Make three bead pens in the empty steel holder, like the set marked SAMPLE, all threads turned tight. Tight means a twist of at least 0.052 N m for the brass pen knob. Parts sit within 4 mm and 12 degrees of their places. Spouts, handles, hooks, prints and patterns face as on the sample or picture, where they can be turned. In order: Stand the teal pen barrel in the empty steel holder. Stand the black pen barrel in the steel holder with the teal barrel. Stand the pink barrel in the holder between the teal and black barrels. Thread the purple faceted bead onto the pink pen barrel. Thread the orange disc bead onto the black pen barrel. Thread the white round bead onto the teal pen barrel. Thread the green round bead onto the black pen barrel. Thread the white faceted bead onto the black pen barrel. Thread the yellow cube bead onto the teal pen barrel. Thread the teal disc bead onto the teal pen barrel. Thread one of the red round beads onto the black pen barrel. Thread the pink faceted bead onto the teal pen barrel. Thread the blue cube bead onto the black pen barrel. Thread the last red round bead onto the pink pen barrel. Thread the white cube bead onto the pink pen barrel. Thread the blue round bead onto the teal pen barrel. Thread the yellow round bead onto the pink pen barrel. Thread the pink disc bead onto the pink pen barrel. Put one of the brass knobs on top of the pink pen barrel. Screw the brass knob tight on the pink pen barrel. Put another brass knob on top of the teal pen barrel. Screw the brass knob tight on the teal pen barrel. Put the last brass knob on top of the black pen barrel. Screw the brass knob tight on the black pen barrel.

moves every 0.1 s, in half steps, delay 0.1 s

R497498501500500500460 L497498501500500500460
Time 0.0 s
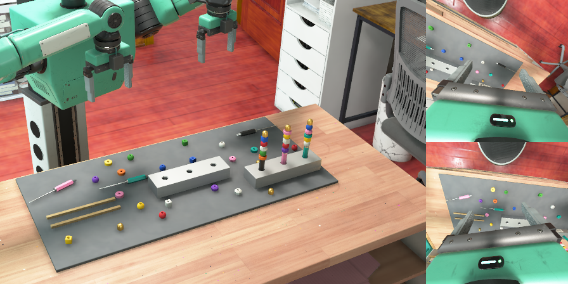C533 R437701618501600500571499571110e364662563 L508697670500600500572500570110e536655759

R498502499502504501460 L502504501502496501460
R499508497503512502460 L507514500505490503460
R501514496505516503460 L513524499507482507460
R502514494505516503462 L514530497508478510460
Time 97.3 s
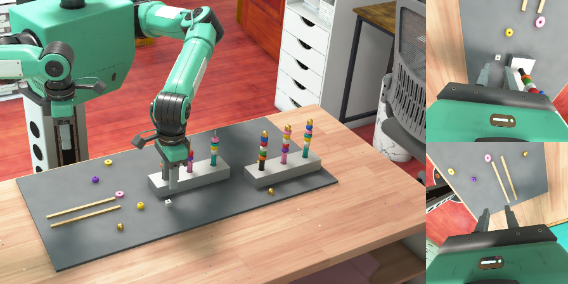C533 R418709568502600500523499403035e324661570 L479742569498600499458500591032e497672661

R498498503 L498528503498492499500
L499514504
L501504503
L501500503
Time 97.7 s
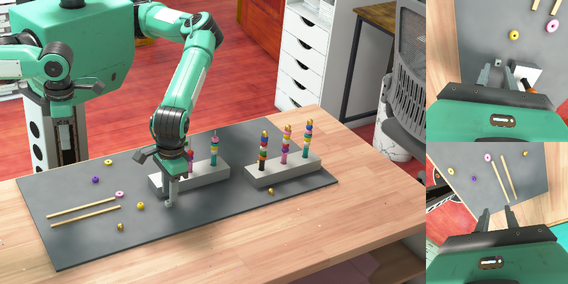C533 R417709568502600500523499403035e324661570 L478749569499600499453501588032e497674660

hold
hold
L497508505500500500497
L497520505
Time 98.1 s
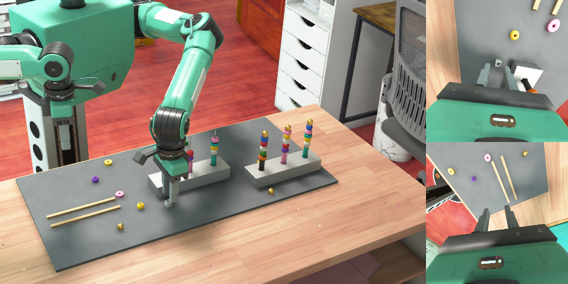C533 R417709568502600500523499403035e324661570 L479750569499600499453501588031e497675660

L497528505500500500497
L498526503
L501518503
L501512503
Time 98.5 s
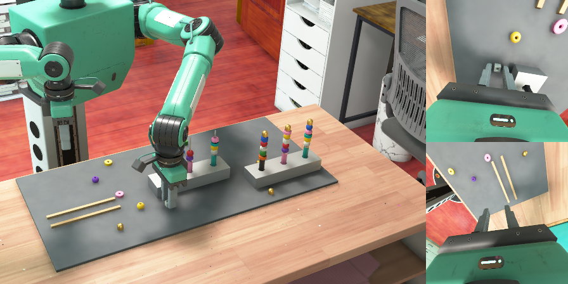C533 R417709568502600500523499403035e324661570 L478756569499600499453501588026e497678660

hold
L499502504
L499498504500500500497
hold
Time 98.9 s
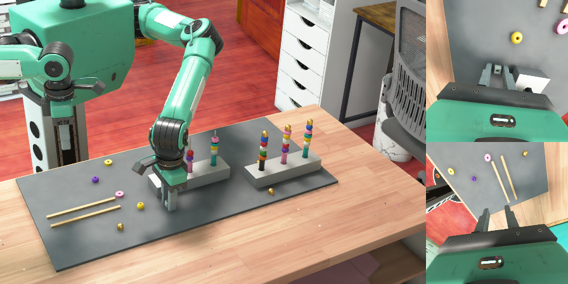C533 R417709568502600500523499403035e324661570 L478757569499600499453501588026e497679659

L501498503500500500497
hold
L499498504500500500497
hold
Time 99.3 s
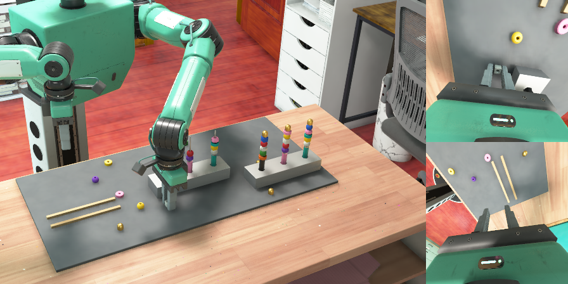C533 R417709568502600500523499403035e324661570 L478757569499600499453500588017e497679659

L499498504500500500497
L501498503
L501498503500500500497
hold
L499496504
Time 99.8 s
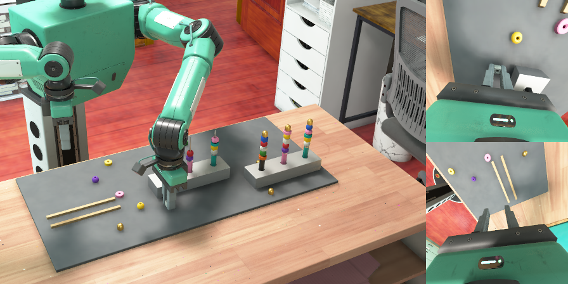C533 R417709568502600500523499403035e324661570 L478757569499600499453500588014e497679659

L499484504
L501466503
L501438503
L501414506
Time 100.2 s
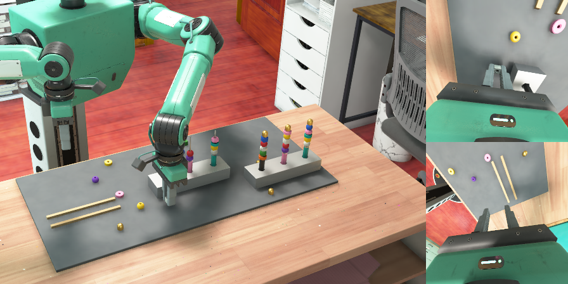C533 R417709568502600500523499403035e324661570 L478753569499600499453500588014e497677660

L504400512
L507400522e501446523
L515406537499498502500
L524412553
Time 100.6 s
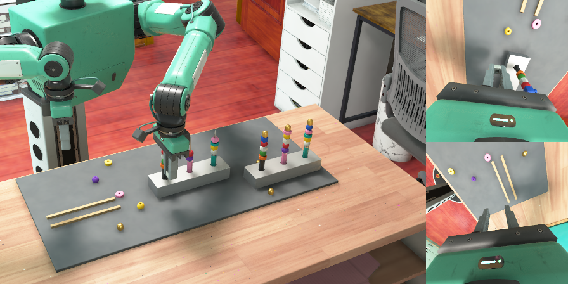C533 R417709568502600500523499403035e324661570 L479732572499600499453501588014e497667663

L531422568500498500500
L534430574500498500500
L533446572500496500500
L529462567
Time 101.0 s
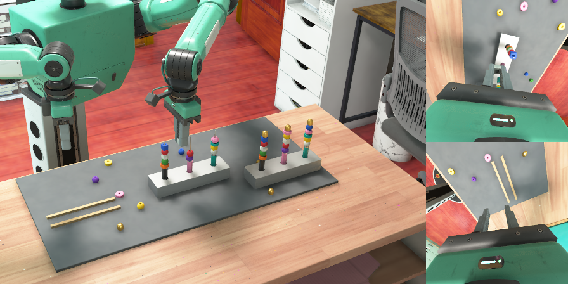C533 R417709568502600500523499403035e324661570 L486716585499600498451501587014e506654676

L522478552
L515488537e515488527
L510494524
L505498513
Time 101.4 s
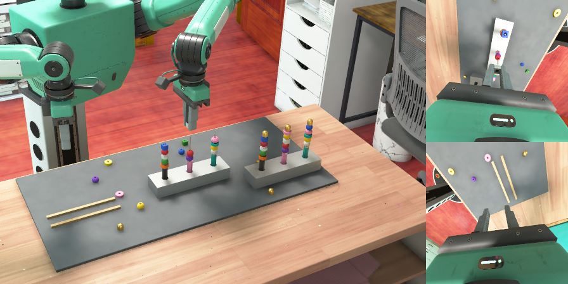C533 R417709568502600500523499403035e323661570 L491712595499600498450501587014e512649687

hold
hold
L499498504
L499498504500498500500
hold
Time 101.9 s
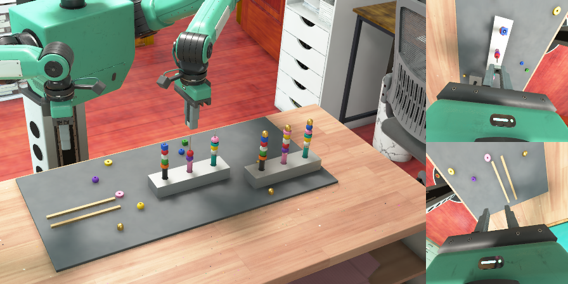C533 R417709568502600500523499403035e323661570 L491712596499600499450501587014e513648688

hold
L501510503
L501522503
L499528504
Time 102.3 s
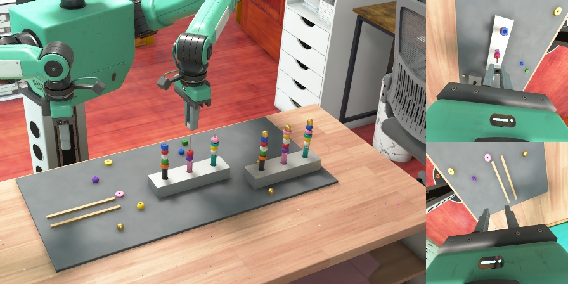C533 R417709568502600500523499403035e324661570 L491714596499600499449501586014e513648688

L499528504
L501526503
L501524503
L499534504
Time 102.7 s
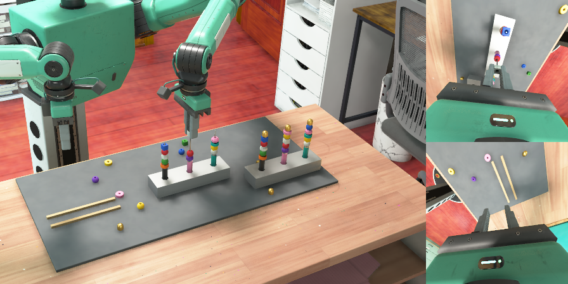C533 R417709568502600500523499403035e324661570 L491720596499600499449501586014e514651687

L499546504
L501544503
L501534503e501514488
L501520503
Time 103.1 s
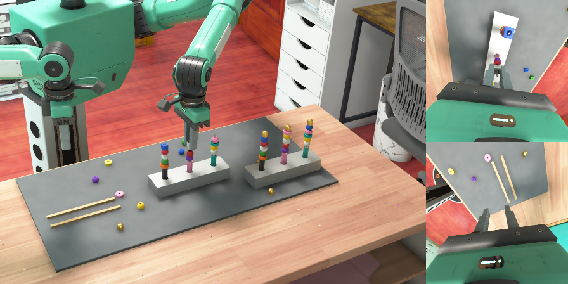C533 R417709568502600500523499403035e323661570 L491729596499600499449501586014e516655686

L498508503500500500511
hold
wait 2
L502496504
L501484503
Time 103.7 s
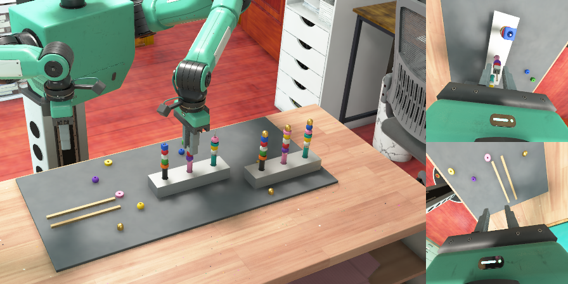C533 R417709568502600500523499403035e323661570 L491731596499600499449500586025e516656685

L499466504
L499440509
L497422518498498499510
L490436549500488500500
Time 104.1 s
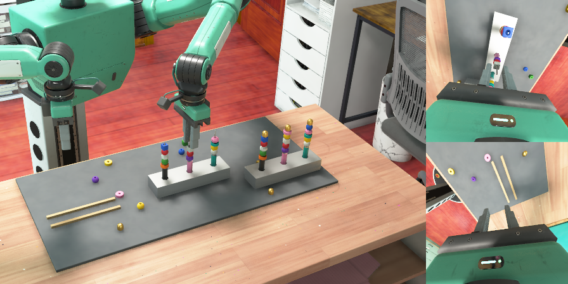C533 R417709568502600500523499403035e323661570 L491725596499600499449500586025e515653687

L484464579500480500500e513458558
L483508588500474500500e518470559
L485544582499472502500e520488548
L487572569502472501500
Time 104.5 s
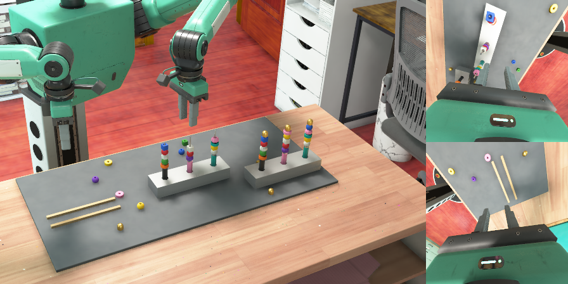C533 R417709568502600500523499403035e324661569 L488717609500600498439501579035e518644698

L488584555502474501500
L487590550500474500500
L489586548500476500500
L492572543500480500500e507512497
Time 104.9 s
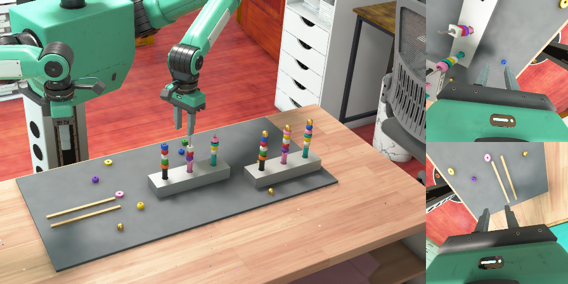C533 R417709568502600500523499403035e323661570 L486735622500600499424501565035e521646703

L496556534500484500500e503508495
L496538524500488500500
L497526515
L499514509500498500500
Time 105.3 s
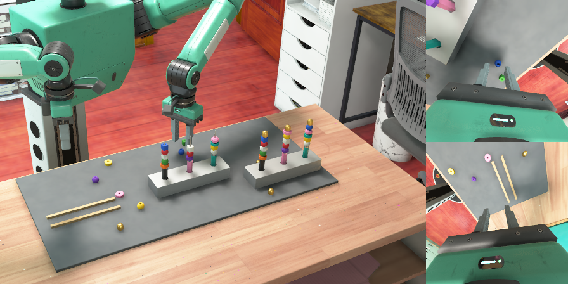C533 R417709568502600500523499403035e323661570 L484748629500600499416501555035e522647703

L498504506
hold
hold
hold
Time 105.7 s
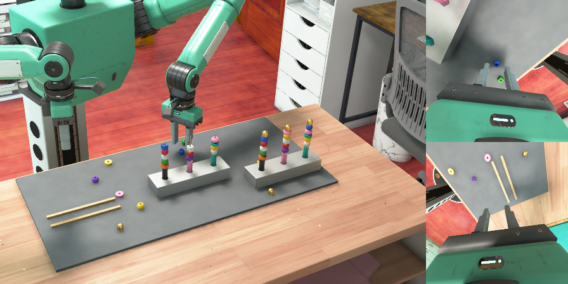C533 R417709568502600500523499403035e323661570 L484750629500600499416501554035e523648703

L501510503499498502497
L501522503
L501526503500500500497
L501524503
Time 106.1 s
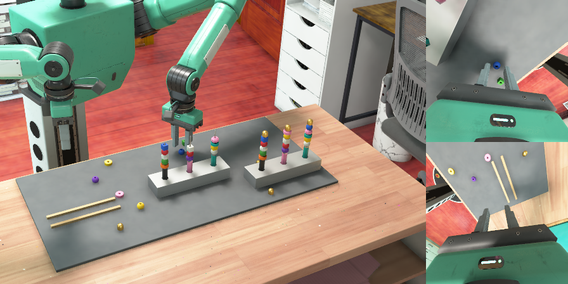C533 R417709568502600500523499403035e323661570 L484753629499600498415500553029e523649702

L501520503
L499512502
L499506502
hold
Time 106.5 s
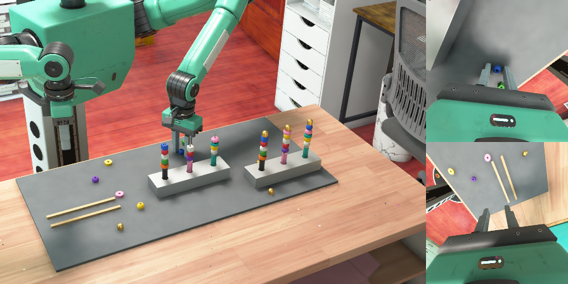C533 R417709568502600500523499403035e323661570 L484757629500600499416501554029e523652700

L499498504500500500497
hold
L501498503500500500497
hold
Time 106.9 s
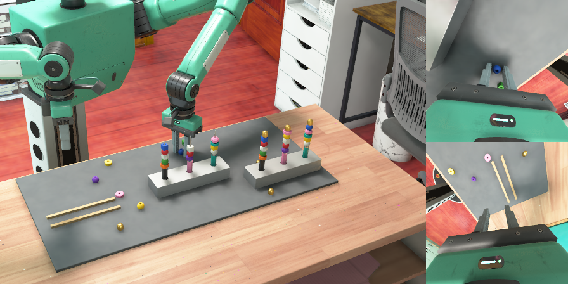C533 R417709568502600500523499403035e323661570 L484757629500600499416500554023e523652700

L501500503500500500497
hold
L499498504498500499497
hold
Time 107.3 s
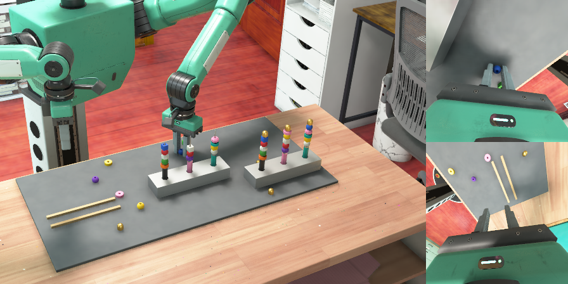C533 R417709568502600500523499403035e323661570 L484757629500600499416500554018e524652700

L501498503500500500497
hold
L501498503500500500497
R502500504 L501496503
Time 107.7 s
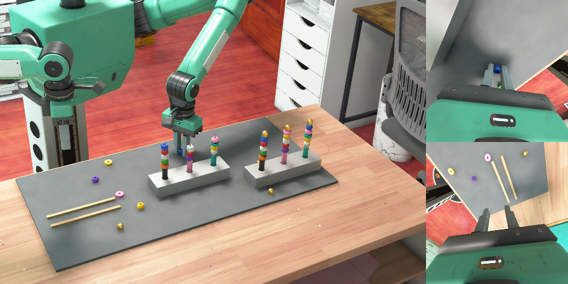C533 R417709568502600500523499403035e323661570 L484757629500600499416501554017e523652700

R512508504 L499484504
R525520503 L502468501
R546538500 L510446492499502502500e497482515
R563552500 L521428480499506502500
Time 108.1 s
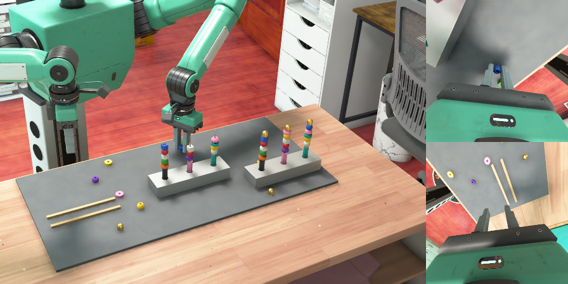C533 R421713568502600500523499403035e326660569 L485752629500600499416501554017e523650701

R573562500 L532418468500508500500
R579568499 L539418461500510500500
R580568497e592504483 L542418456500510500500
R579568499e591508488 L542418456500510500500
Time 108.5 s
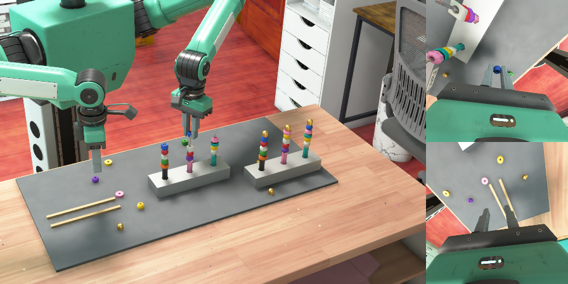C533 R437727567501600500523500403035e342660565 L492735621499600498419500559017e523647705

R579566499e594514490 L542418456500510500500
R576564499 L541422458498510499500
R568556501 L540434460498510499500
R553546500 L538448463500508500500
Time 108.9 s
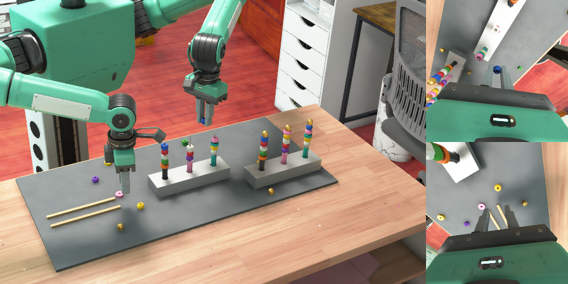C533 R454741566501600500523500403035e361662562 L501718611499600498424501565017e521645703

R537530499 L529466472500506500500
R524518500 L519482479
R512508504 L511492488499502497500
R505500503 L505496496
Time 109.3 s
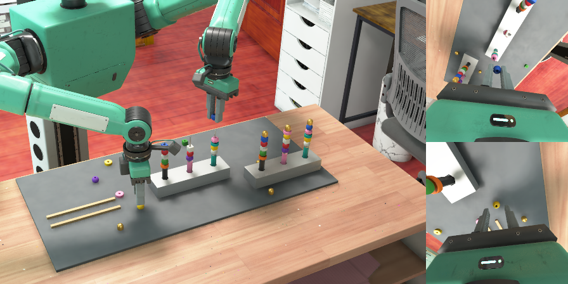C533 R462748565502600500523500403035e371666562 L507712605499600498427500568017e520647700

R501498503 L502498501
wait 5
R499498502
hold
R499498502
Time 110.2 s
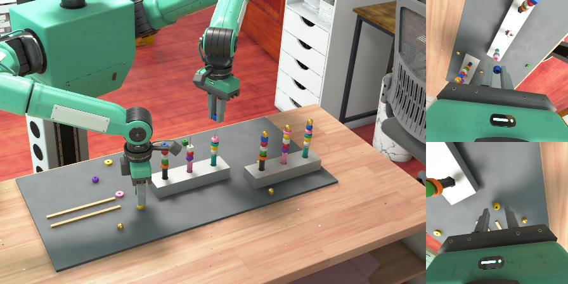C533 R462748565502600500523499403035e372667562 L507712604500600499427501568017e520647699

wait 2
L500510500e498506492
R498500503500500500497 L501522498e501512488
R498508503 L499530497e502516487
R498518503 L499530497e504516488
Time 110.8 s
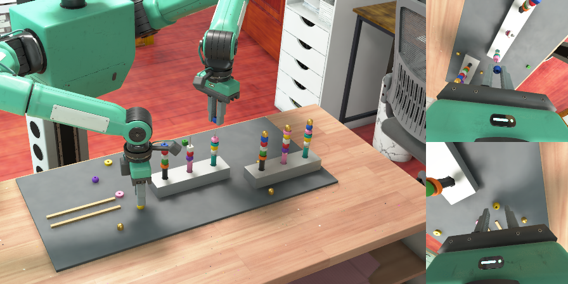C533 R462748565502600500523499403035e371667562 L507715604500600499427501568017e520647698

R499526504500500500497 L500526500e504516491
R499526504 L499522504e505514493
R499520504 L499526509e506514495
R501510503 L499526509e507514497
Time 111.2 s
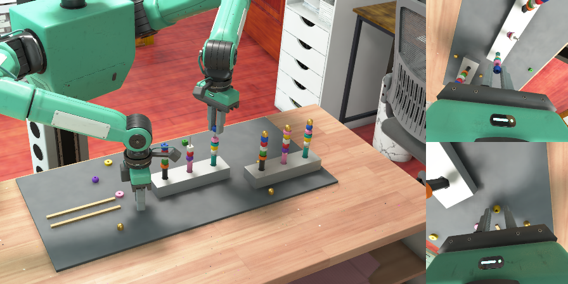C533 R462753566502600500523500403029e372669561 L507721603500600499427501568017e520650697

R499506502 L497518508e505512496
L497508505e502508497
R499498502500500500497 Le501506496
hold
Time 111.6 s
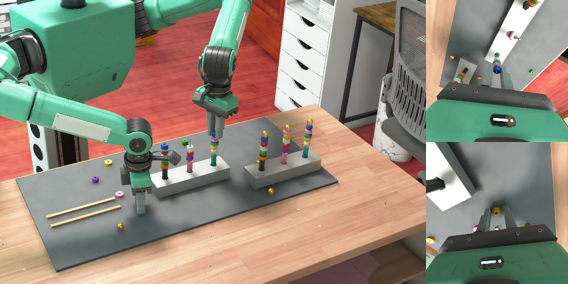C533 R462755565502600500523500403029e373670561 L507725604500600498427501568017e521651697

L501498503
R499498504500500500497 L501498503499500502512
hold
R501498503500500500497
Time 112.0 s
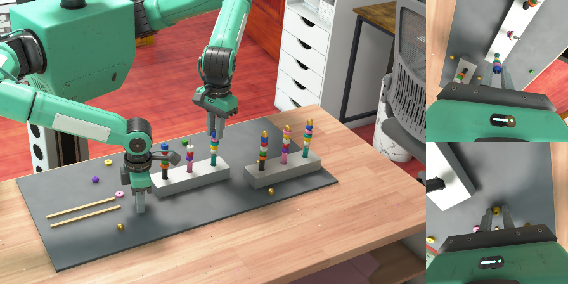C533 R462755566502600500523500403023e373670561 L507725604500600498427501568029e522651697

hold
R499498502500500500497
hold
R498498503500500500497
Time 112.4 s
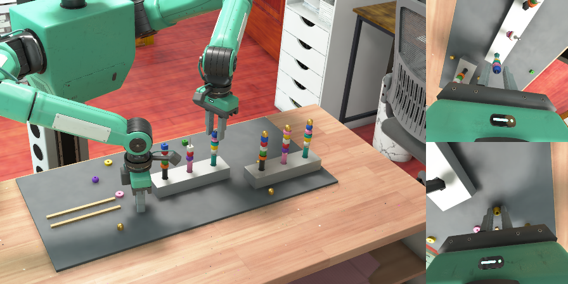C533 R462755566502600500523500403018e373670561 L507725604499600498427501568029e522651697

hold
R501498503500500500497
hold
R501496503 L501496503
R498484503 L501486503
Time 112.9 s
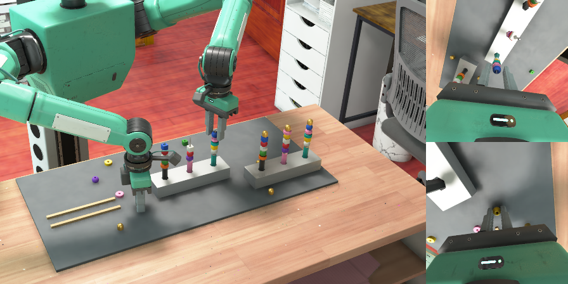C533 R462755566502600501523500403018e373670561 L507725604499600498427501568029e522651697

R498464503 L501470503
R501434506e499470509 L508446506500498500500
R508410510498498499500e503460514 L522432510500496500500
R518398520498492499500e510460517 L553448518500492500500
